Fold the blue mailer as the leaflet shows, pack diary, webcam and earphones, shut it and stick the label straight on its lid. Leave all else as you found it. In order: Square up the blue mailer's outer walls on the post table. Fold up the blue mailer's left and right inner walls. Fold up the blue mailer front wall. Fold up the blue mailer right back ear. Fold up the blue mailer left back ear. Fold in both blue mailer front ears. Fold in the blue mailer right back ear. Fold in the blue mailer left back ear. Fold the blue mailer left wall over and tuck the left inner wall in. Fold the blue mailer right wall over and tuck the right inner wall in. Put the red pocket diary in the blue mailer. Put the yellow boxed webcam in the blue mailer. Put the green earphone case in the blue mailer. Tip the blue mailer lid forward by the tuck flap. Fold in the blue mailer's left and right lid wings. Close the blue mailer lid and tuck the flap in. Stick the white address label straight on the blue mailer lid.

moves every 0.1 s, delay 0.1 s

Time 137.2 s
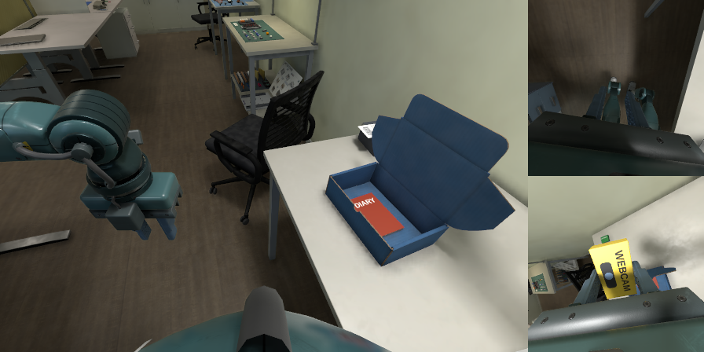C545 R621527341525581553522549415055e627527254 L452589304500600505600499501034e379530280 E500544

R451527484516499498500
R452531486513499499500
R456537489508498501500
R461544492501497502500
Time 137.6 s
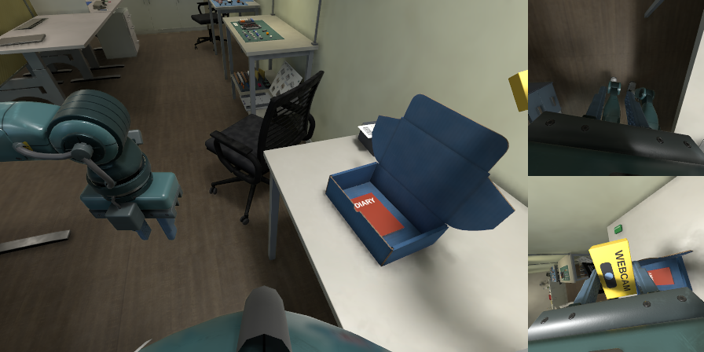C545 R599538334527565571525567430055e630533243 L452589304500600505600499501034e379530281 E500544

R468551497494496502500
R476557502487495504500e497500514
R484560506481495505500e495498519
R489561508477494505500
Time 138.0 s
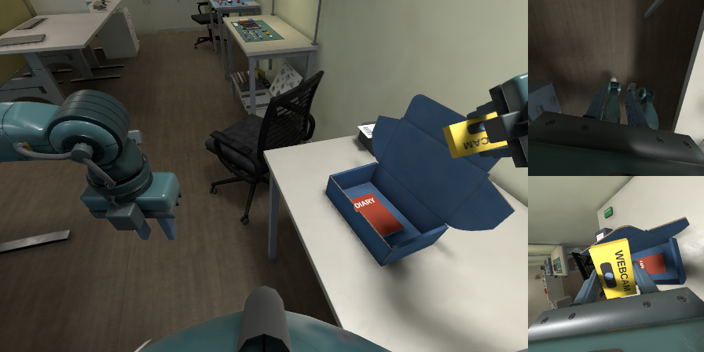C545 R585561332520571567527562426055e630535246 L452589304500600505600499501034e379530281 E500544

R492560508475494505500
R494560508474494506500
R494559508474494506500
R494558508475494505500
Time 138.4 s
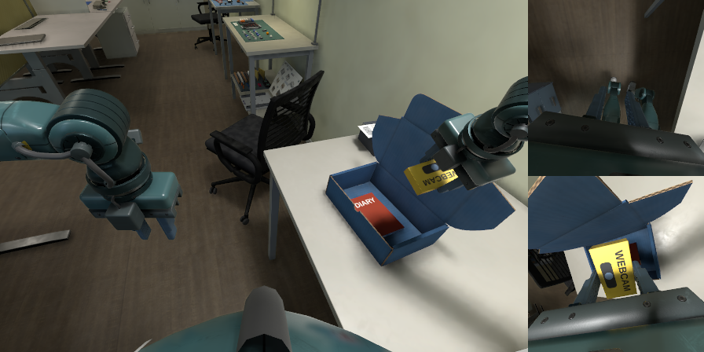C545 R581588336509592537530533411055e626536259 L452589304500600505600499501034e379530281 E500544

R494552508477495504500
R496540506482497504500
R497525503489498503500
R499510501
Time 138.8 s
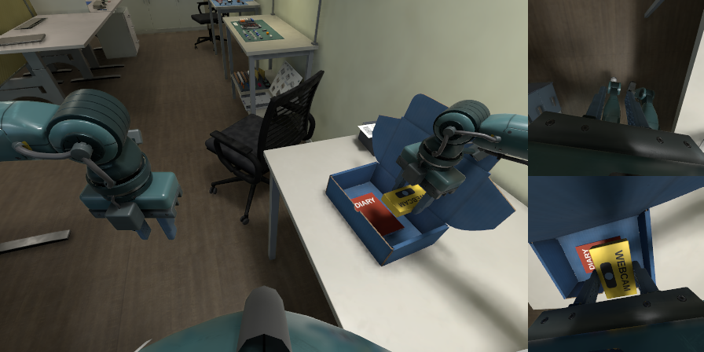C545 R579610339501600504536503407055e618541275 L452589304500600505600499501034e379530280 E500544

hold
hold
hold
hold
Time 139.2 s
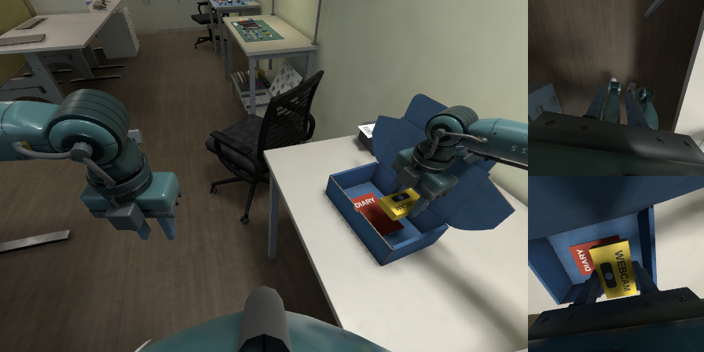C545 R578613340500600500537501407055e617542276 L452589304500600505600499501034e379530280 E500544

R501499501
hold
hold
hold
R499507500
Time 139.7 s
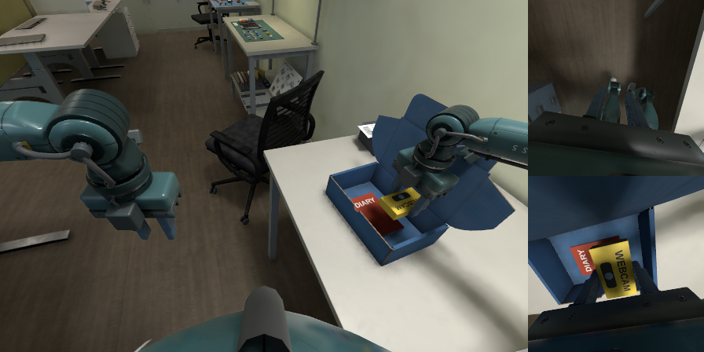C545 R579613340500600501537501407055e617542276 L452589304500600505600499501034e379530280 E500544

R499516500
R499525500e496505505
R498531500
R498532501
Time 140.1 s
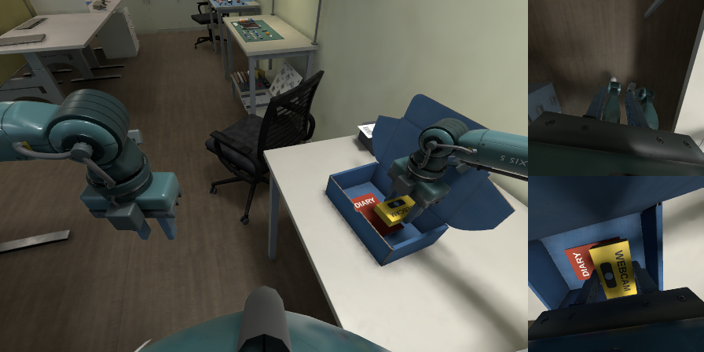C545 R578621340500600500537501407055e616544278 L452589304500600505600499501034e379530281 E500544

R499530500
R500522500
R500515500
R500510500
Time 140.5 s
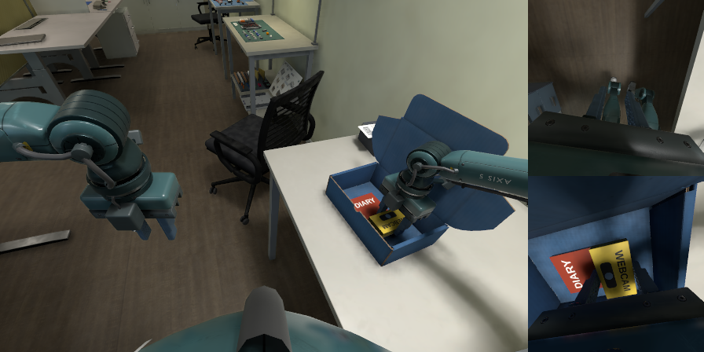C545 R578632340500600500537501407055e614549280 L452589304500600505600499501034e379530280 E500544

R500506500
R500503500
hold
hold
R500501500499500500513
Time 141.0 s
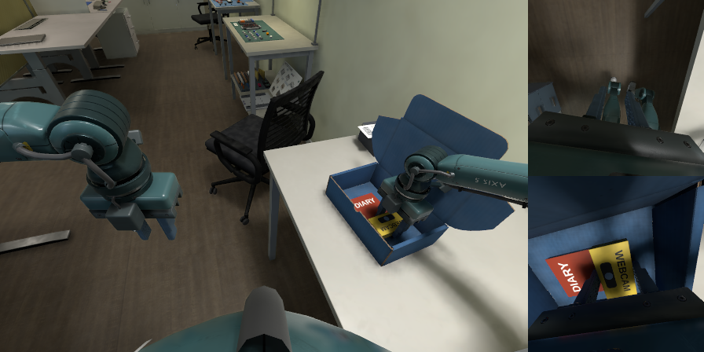C545 R578635340500600501536501407055e613550281 L452589304501600505600499501034e380530281 E500544

R500500500
hold
hold
hold
